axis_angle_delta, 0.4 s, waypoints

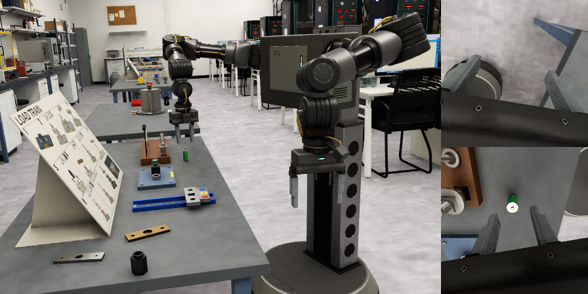R 443 -277 853, 0 0 -100, -99 14 0, 45. L 499 544 871, 1 0 -100, 92 -38 1, 95. Base. Camera 1132 1206 1242, -48 -84 -25, -86 51 -5

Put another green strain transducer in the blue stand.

right position: -0.1 -0.3 0.0; rotation: 0.76 -0.47 0.45 0.2
left position: 0.1 -0.3 0.1; rotation: -0.01 0.04 -1.00 0.5
base: 0.1 0.0 0.7
